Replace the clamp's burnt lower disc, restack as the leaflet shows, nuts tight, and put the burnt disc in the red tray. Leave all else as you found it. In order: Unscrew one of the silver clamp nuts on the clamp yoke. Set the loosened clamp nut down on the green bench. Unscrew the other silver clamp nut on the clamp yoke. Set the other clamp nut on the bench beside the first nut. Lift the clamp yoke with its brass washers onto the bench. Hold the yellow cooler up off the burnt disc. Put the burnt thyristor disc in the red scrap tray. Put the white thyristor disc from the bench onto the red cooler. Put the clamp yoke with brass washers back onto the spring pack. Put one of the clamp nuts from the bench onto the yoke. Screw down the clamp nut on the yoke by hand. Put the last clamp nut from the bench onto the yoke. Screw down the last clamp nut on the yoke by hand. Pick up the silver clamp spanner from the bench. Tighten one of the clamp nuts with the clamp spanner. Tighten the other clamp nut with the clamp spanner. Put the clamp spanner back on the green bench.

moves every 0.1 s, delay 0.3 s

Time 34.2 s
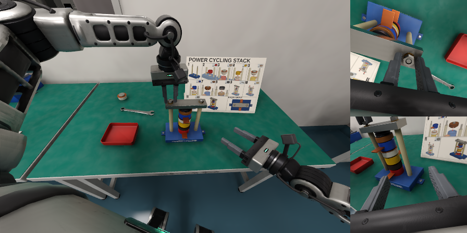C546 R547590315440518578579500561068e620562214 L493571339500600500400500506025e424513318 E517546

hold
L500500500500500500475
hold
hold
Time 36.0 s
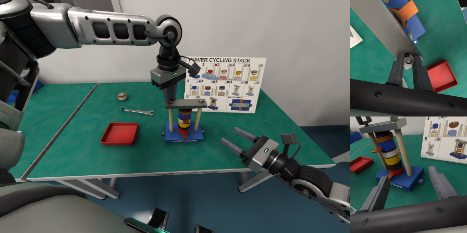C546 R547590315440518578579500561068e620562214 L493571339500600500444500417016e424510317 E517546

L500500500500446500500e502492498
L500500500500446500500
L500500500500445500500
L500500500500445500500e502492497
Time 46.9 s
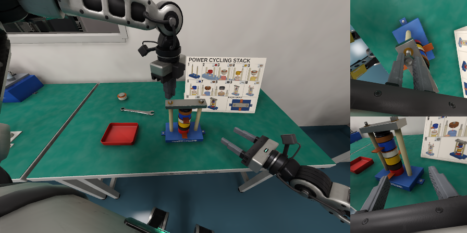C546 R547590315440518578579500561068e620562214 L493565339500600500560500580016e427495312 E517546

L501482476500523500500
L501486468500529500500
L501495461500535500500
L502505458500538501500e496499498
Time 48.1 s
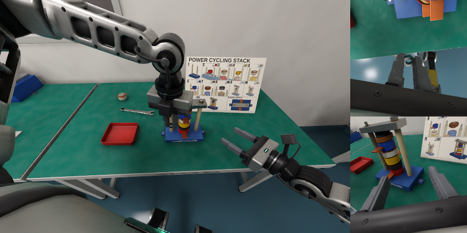C546 R547590315440518578579500561068e620562214 L494581311499600500588501452016e426504316 E517546

L500559494500548499500e515531510
L500554495500544499500e515529508
L500544496500530500500
L500533498501514500500
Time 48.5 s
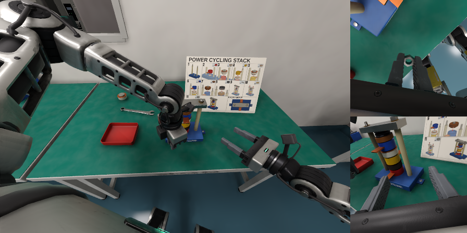C546 R547590315440518578579500561068e620562214 L494606308499600500534500406016e432517321 E517546

L500522499501505500500
L500513499
L500506500
L500502501500499500515
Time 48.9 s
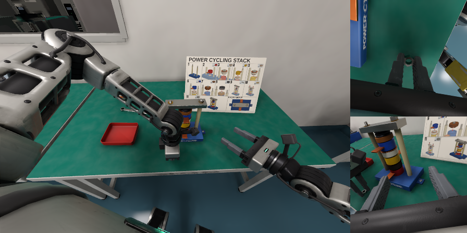C546 R547590315440518578579500561068e620562214 L494621306499600500505500400016e437526323 E517546

hold
L500500500
hold
hold
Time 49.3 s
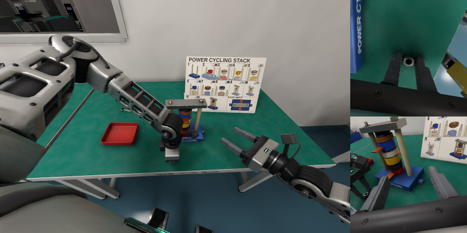C546 R547590315440518578579500561068e620562214 L494623306499600500505500400031e438527323 E517546

hold
L500488500
L500475498500502500500
L500462494500511500500
L501454488500522500500e492468495
L501446483500532500500e493463492
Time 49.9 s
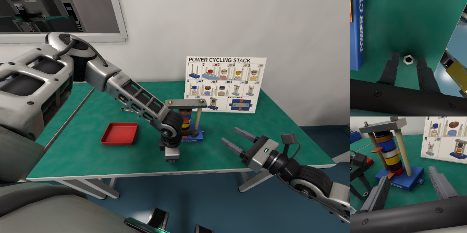C546 R547590315440518578579500561068e620562214 L494618306499600500504500400031e436524323 E517546

L501442479500538500497e492464490
L502439478500541500500e492465488
L503439480499542501500e494469487
L506443485499544501500e497476489
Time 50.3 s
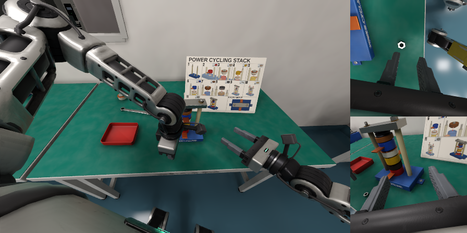C546 R547590315440518578579500561068e620562214 L495596299500600501462501407028e433510319 E517546

L511449493500546501500
L519457505500546500500
L526466516499544500500
L531478528499541501500
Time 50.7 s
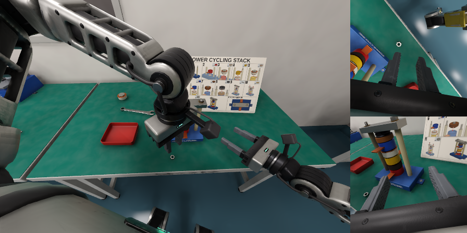C546 R547590315440518578579500561068e620562214 L497571293500600501414500449028e431499315 E517546

L535489537500539501500e527508507
L534497541500538500500
L531501543500537500500
L527505545501535499500
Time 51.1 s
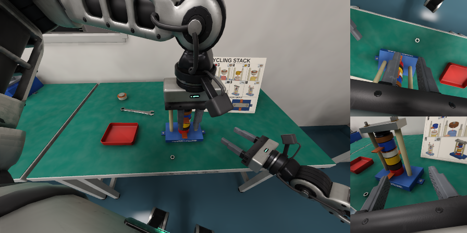C546 R547590315440518578579500561068e620562214 L510561304500600500400500508028e439500317 E517546

L523508547501533499500
L514512549501532500500
L506516549501531500497
L501517540501525500500
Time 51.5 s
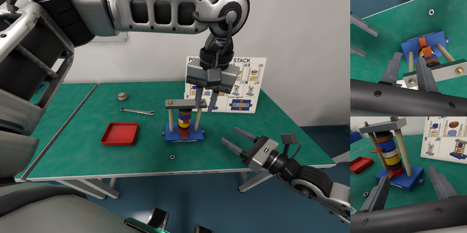C546 R547590315440518578579500561068e620562214 L521562323500600499418500557028e449508320 E517546

L499517528501517500500
L499515515501509500500
L500512505e501504501
L500507501e499500500
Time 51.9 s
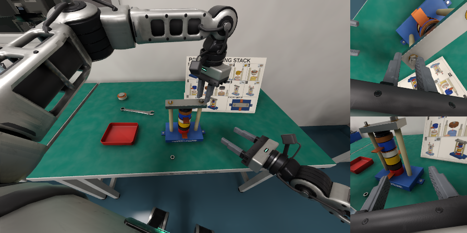C546 R547590315440518578579500561068e620562214 L523568339499600499444500583025e453515321 E517546

Le499500500
hold
hold
L500500500500500500475
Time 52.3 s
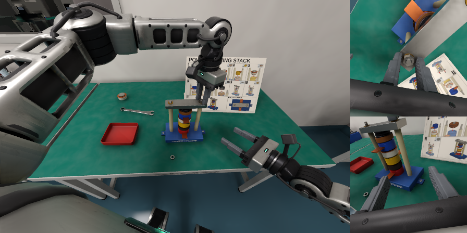C546 R547590315440518578579500561068e620562214 L523572340500600500446500584025e453516322 E517546

hold
hold
hold
L500500500500487500500
L500500500500465500500
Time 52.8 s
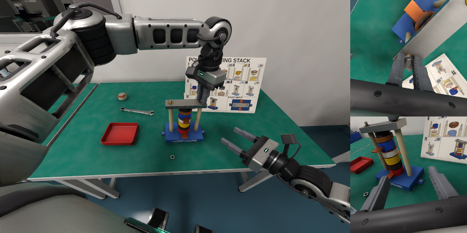C546 R547590315440518578579500561068e620562214 L523572340500600500446500584016e453516322 E517546

L500500500500449500500
L500500500500444500500e500492498
L500500500500456500500
L500500500500478500500
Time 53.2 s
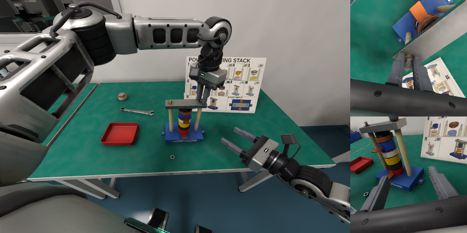C546 R547590315440518578579500561068e620562214 L523572340500600500422500562016e453515322 E517546

hold
hold
L500500500500477500500
L500500500500454500500
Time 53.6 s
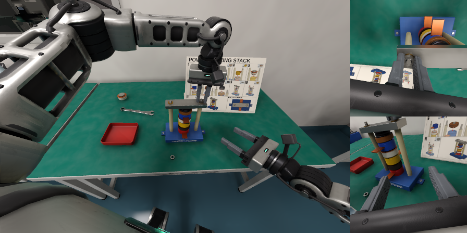C546 R547590315440518578579500561068e620562214 L523572340500600500401500516016e453513321 E517546

L500500500500445500500
L500500500500444500500
L500500500500443500500e501491497
L500500500500444500500
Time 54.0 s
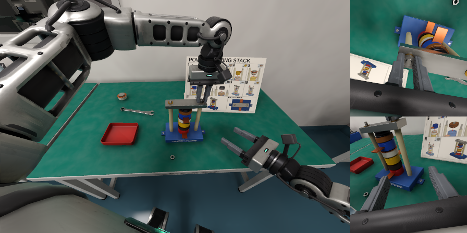C546 R547590315440518578579500561068e620562214 L523572340500600500404500474016e453512321 E517546

L500500500500444500500
L500500500500444500500
L500500500500443500500
L500500500500443500500e502491497
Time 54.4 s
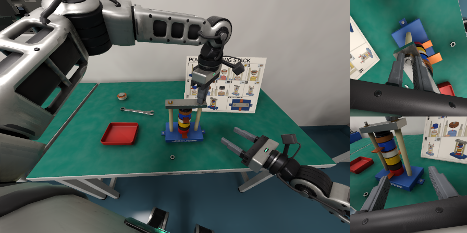C546 R547590315440518578579500561068e620562214 L523572340500600500454500411016e454509320 E517546

L500500500500444500500
L500500500500444500500
L500500500500444500500
L500500500500444500500e504489495
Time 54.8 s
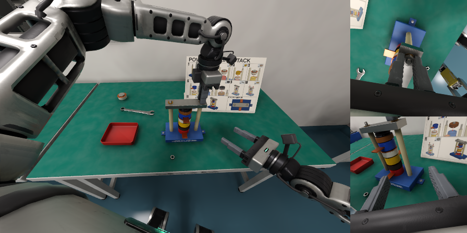C546 R547590315440518578579500561068e620562214 L523572340500600500535500406016e455506319 E517546

L500500500500443500500
L500500500500443500500
L500500500500444500500
L500500500500444500500
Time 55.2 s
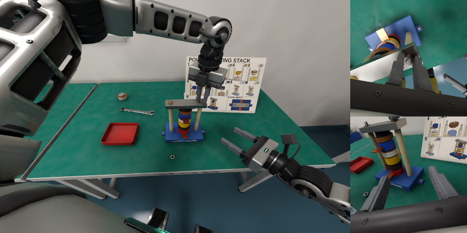C546 R547590315440518578579500561068e620562214 L523572340500600500593500463016e456502317 E517546

L500500500500444500500
L500500500500444500500e507487492
L500500500500444500500
L500500500500447500510
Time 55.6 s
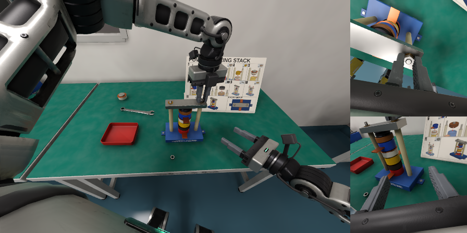C546 R547590315440518578579500561068e620562214 L523572340500600500590500544016e458498315 E517546

L500500500500466500509
L500500501500491500500
L500500500500521500500
L500500500500543500500
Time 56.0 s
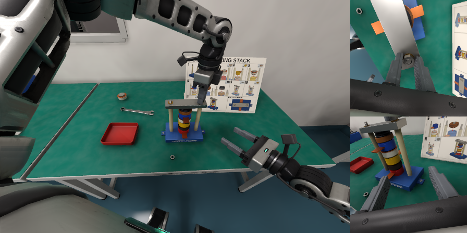C546 R547590315440518578579500561068e620562214 L523572340500600500534500594026e461493312 E517546

L500500500500553500500
L500500500500555500500
L500500501500555500500
L500500500501554500500
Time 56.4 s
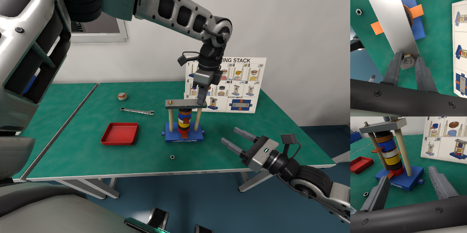C546 R547590315440518578579500561068e620562214 L523572340500600500566500575025e459496314 E517546

L500500500501554500500
L500500500500554500500e497507504
L500501500500555500500
L500500500500555500500
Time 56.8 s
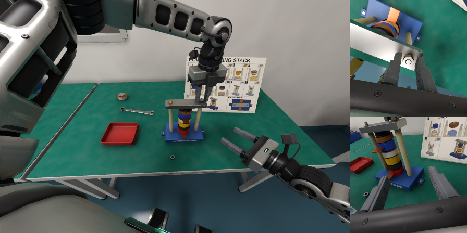C546 R547590315440518578579500561068e620562214 L523571340500600500600500505025e456501317 E517546

L500500500500554500500
L500500501500554500500
L500500500500555500500
L500500500500555500500
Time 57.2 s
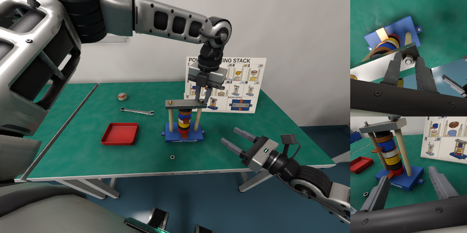C546 R547590315440518578579500561068e620562214 L523572340500600500572500431025e455505318 E517546

L500500500501554500500e499506502
L500500500501554500500
L500500500500555500500
L500500500500555501500
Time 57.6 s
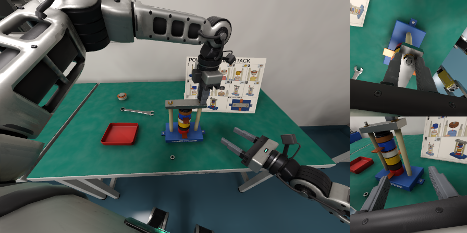C546 R547590315440518578579500561068e620562214 L523572340500600500500500400025e454509320 E517546

L500500500500554500500e499503501
L500500499500554500500
L500500500500555500500
L500501500500555501500
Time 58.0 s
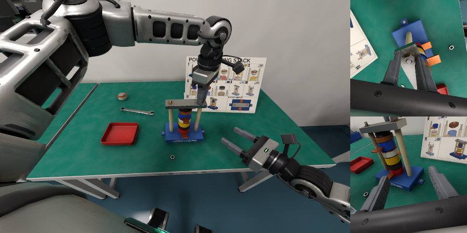C546 R547590315440518578579500561068e620562214 L523571341500600500428500430025e454511321 E517546

L500500500500554500500
L500500500500554500500
L500500500500555500500
L500500500501551500500
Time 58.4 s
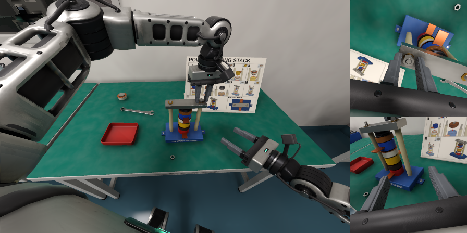C546 R547590315440518578579500561068e620562214 L523572340500600500400500503025e453514321 E517546

L500500500500532500500
L500500500500512501500
hold
L500500500500500500475
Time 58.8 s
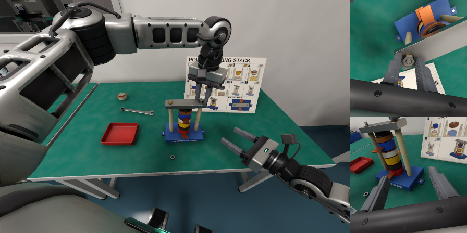C546 R547590315440518578579500561068e620562214 L523572340500600500429500570025e453516322 E517546

hold
hold
hold
hold
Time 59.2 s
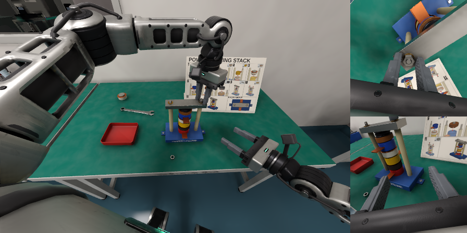C546 R547590315440518578579500561068e620562214 L523572340500600500432500574018e453516322 E517546

hold
L500500500500478500500e501495499
L500500500500455500500
L500500500500446500500
L500500500500446500500
